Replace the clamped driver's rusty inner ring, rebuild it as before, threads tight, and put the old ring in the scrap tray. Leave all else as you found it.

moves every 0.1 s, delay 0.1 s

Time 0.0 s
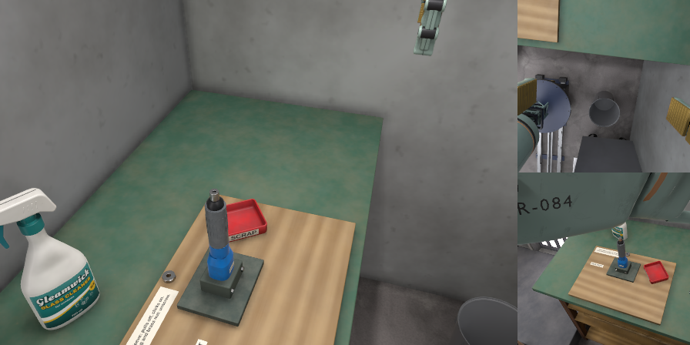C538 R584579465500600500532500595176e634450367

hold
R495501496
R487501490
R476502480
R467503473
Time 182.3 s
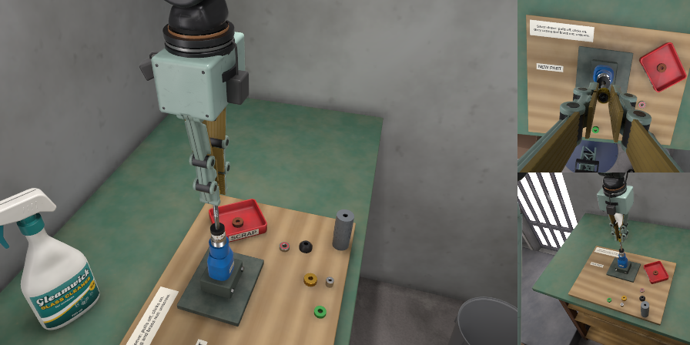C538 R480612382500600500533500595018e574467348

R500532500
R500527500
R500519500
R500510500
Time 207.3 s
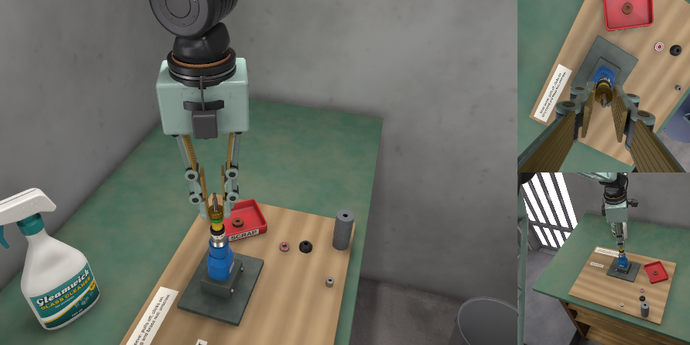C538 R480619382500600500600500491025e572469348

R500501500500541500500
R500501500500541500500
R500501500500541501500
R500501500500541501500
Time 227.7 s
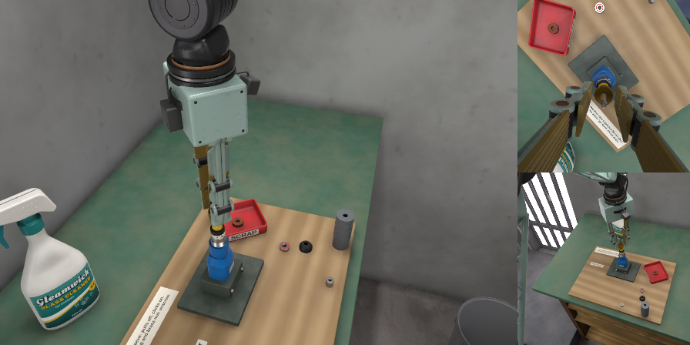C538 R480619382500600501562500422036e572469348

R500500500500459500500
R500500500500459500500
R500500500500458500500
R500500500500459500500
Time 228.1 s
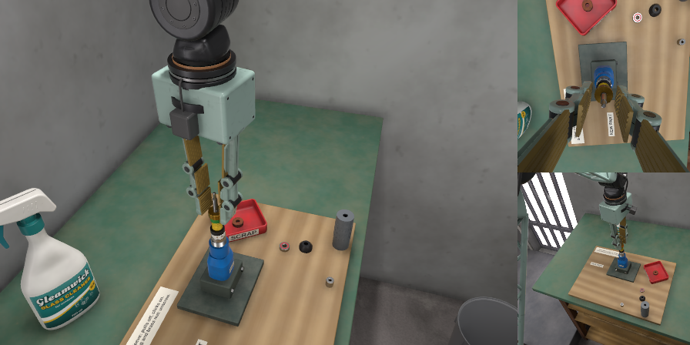C538 R480619382500600501593500464036e572469348

R500500500500459500500
R500500500500459500500
R500500500500459500500
R500500500500459500500
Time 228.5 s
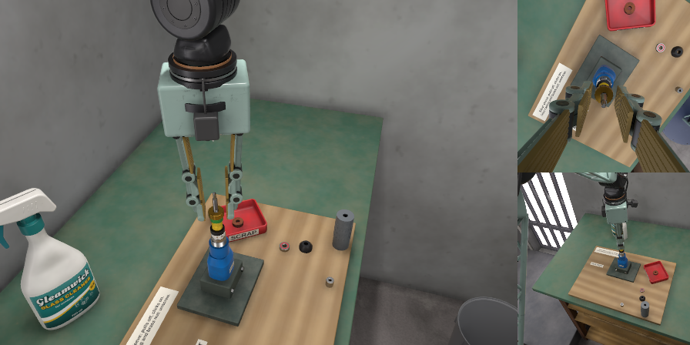C538 R480619382499600500597501524036e572468348

R500500500500459499500
R500500500500459499500
R500500500500459500500
R500500500500459500500
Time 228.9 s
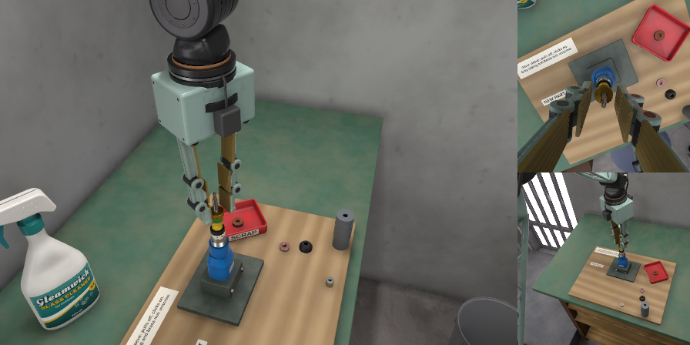C538 R480620382500600500566500575036e572469348

R500500500500459500500
R500500500500459500500
R500500501500459500500
R500500500500459500500
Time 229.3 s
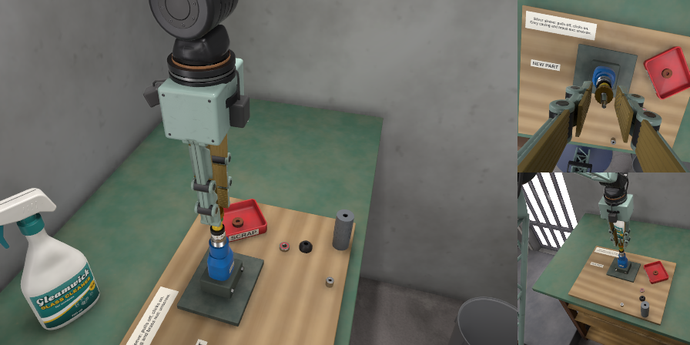C538 R480619382500600500504500600036e572469348

R500500500500459500500
R500500500500459500500
R500500500500459500500
R500500500500459500500
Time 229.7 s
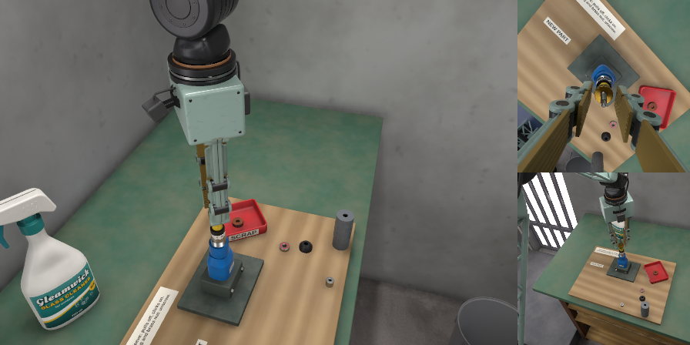C538 R480620382500600500446500584036e572469349

R500500500500459500500
R500500500500459500500
R500500500500459500500
R500500500500458500500
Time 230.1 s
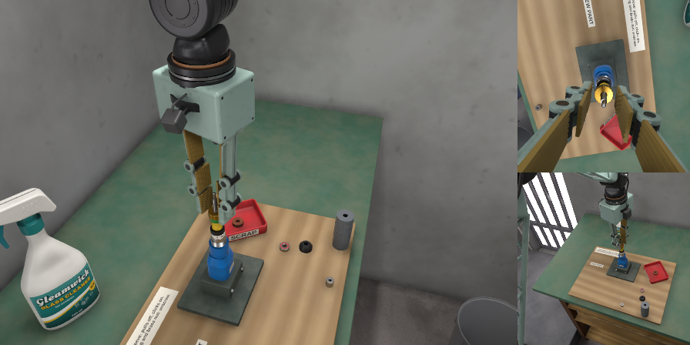C538 R480620382500600500411500545036e572469348

R500500500500459500500
R500500500500459500500
R500500500500459500500
R500500500500459500500
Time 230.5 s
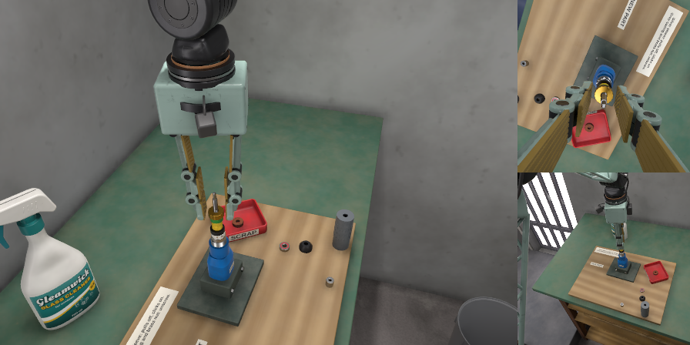C538 R480619382500600500401500486036e572469348

R500500500500459500500
R500500500500459500500
R500500500500459500500
R500500500500462500500
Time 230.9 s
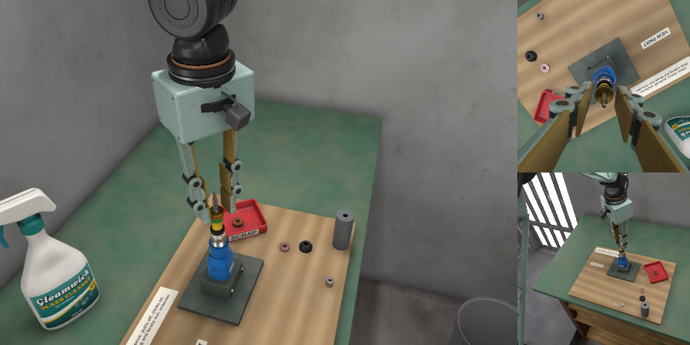C538 R480619382500600500427500432036e572469348

R500500500500476500500
R500500500500491500500
hold
hold
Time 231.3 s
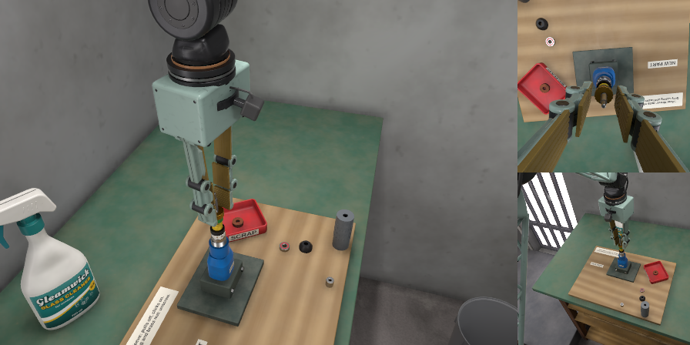C538 R480619382500600500449501414036e572469348

R500500500500501500486
R500500500500504500500
R500500500500518500500
R500500501500533500500
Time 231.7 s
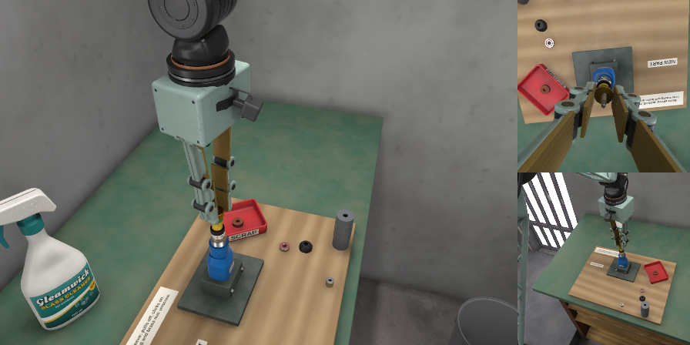C538 R480620382500600500440501420026e572469348

R500500501500541500500
R500500500500542500500
R500500500500542500500
R500500500500542500500
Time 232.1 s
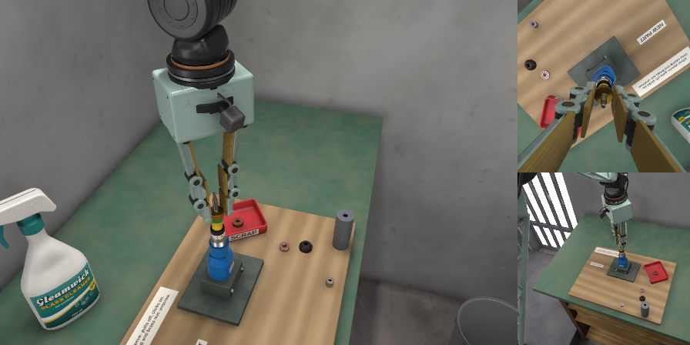C538 R480620382501600500405501468026e572469348

R500500501500542500500
R500500501500542500500
R500500501500541500500
R500500500500542500500
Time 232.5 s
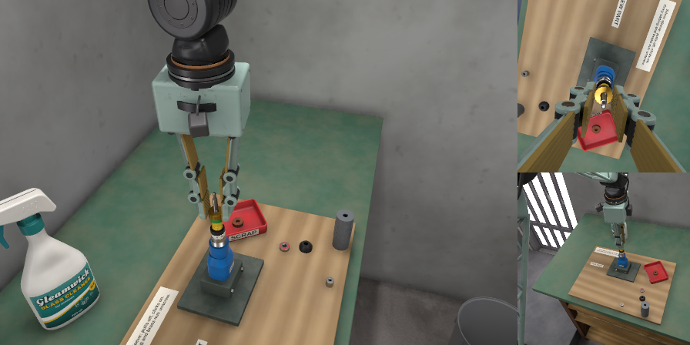C538 R480620382500600499407501536026e572469349

R500500500501542500500
R500500500501542500500
R500500500500541500500
R500500501500542501500
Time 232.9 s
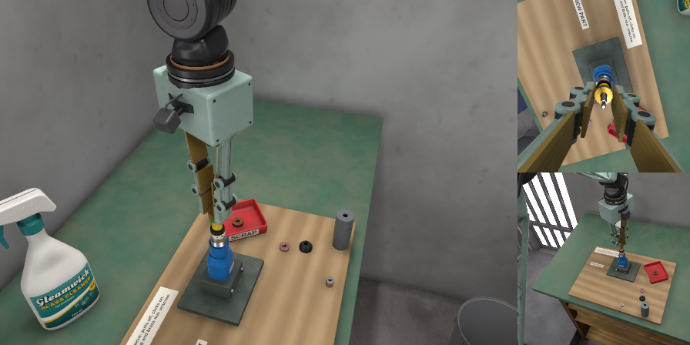C538 R480620382500600500438500579026e572469348

R500500501500542501500
R500500500500542500500
R500500500500541500500
R500500500500541500500
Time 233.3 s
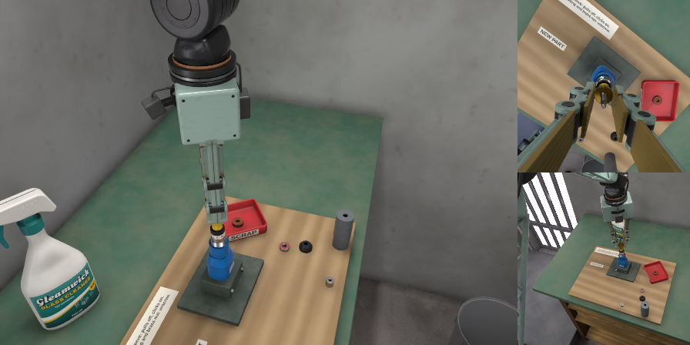C538 R480620382500600500495500600026e572469348

R500500500500533500500
R500500500500522500500
R500500500500515500500
R500500500500514500500
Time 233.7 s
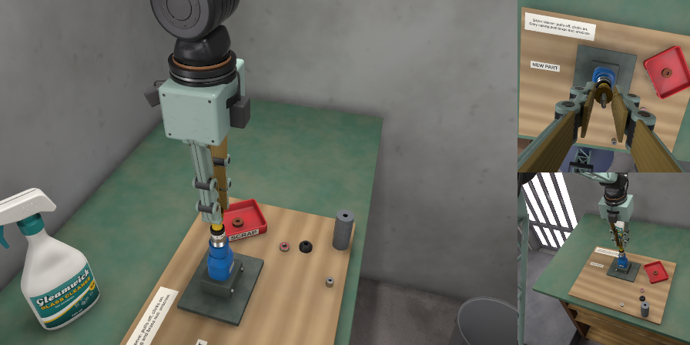C538 R480620382500600500532500595026e572469348

R500500500500514500500
R500500500500514500500
R500500500500513500500
R500500500500515500500
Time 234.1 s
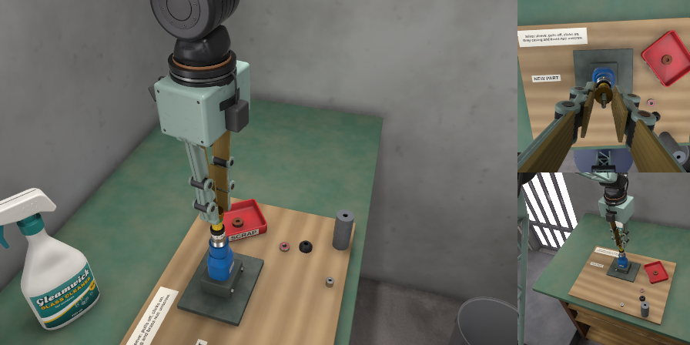C538 R480620382500600500553500585026e572469348

R500500500500525500500
R500500500500536500500
R500500500500541500500
R500500500500541500500
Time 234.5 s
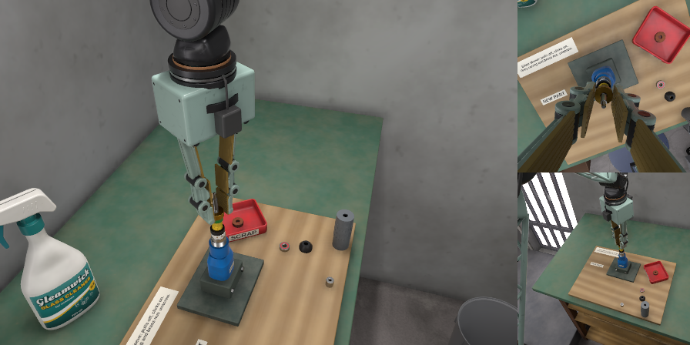C538 R480620382500600500588500547026e572469348

R500500500500541500500
R500500500500533500500
R500500500500522500500
R500500500500515500500
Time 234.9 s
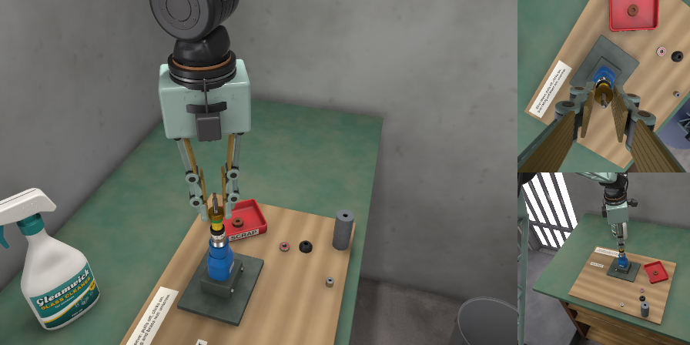C538 R480620382500600500600500506026e572469348

R500500500500514500500
R500500500500514500500
R500500500500514500500
R500500500500513500500
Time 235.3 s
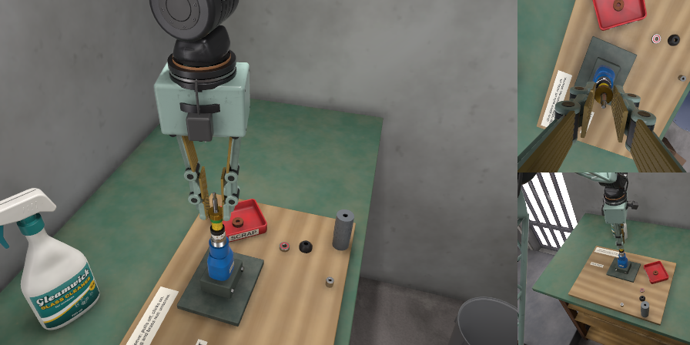C538 R480620382500600500599500486026e572469348

R500500500500515500500
R500500500500525500500
R500500500500536500500
R500500500500541500500
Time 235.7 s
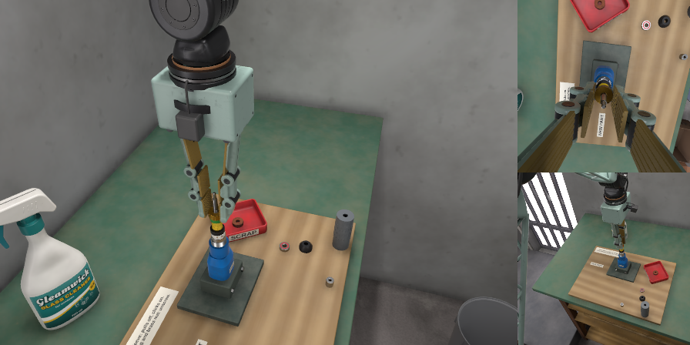C538 R480620382500600501585500447026e572469348

R500500500500541500500
R500500500500542500500
R500500500500542500500
R500500500500542500500
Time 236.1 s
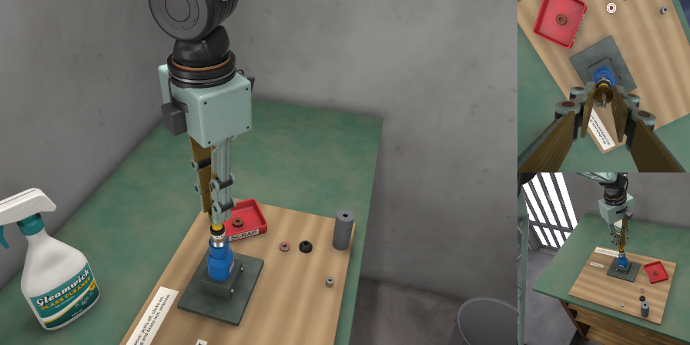C538 R480620382500600501546500411026e572469348

R500500500500539500500
R500500500500531500500
R500500500500524500500
R500500500500522500500
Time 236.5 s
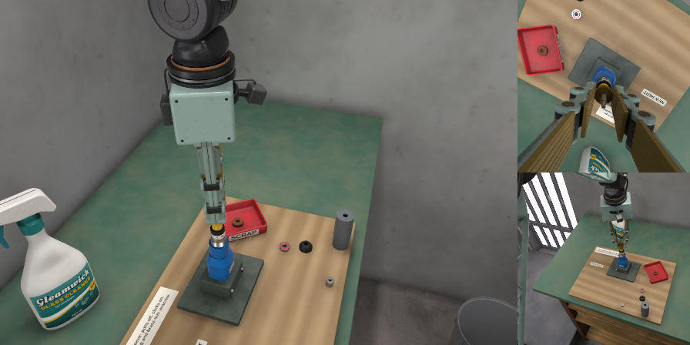C538 R480620382501600500496500400026e572469348

R500500500500519501500
R500500500500510501500
R500500500500503500500
hold
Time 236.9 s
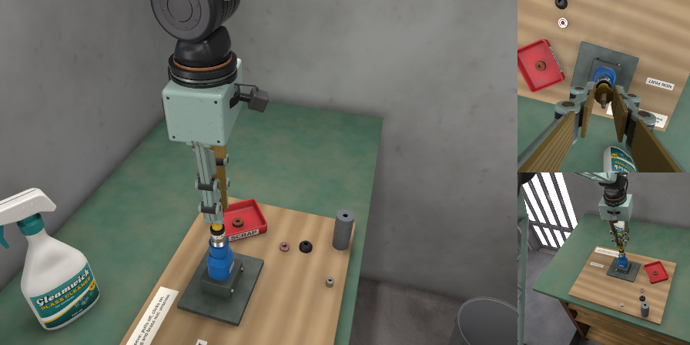C538 R480620382500600500482500402026e572469348

hold
R500500500500499500510
R500500500500496500500
R500500500500482500500
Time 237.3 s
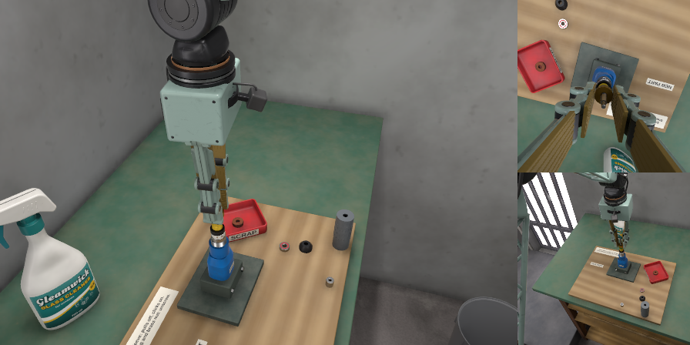C538 R480620382501600500487500401033e572469348

R500500500500467500500
R500500500500460500500
R500500500500458500500
R500499500500458500500
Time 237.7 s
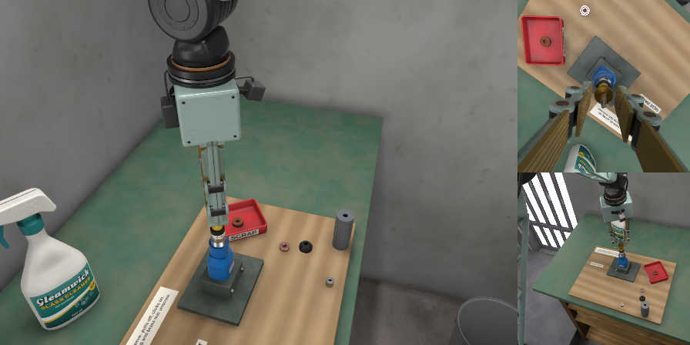C538 R480620382500600501544500410036e572469348

R500499500500458500500
R500500500500458500500
R500500501499459500500
R500500501499459500500
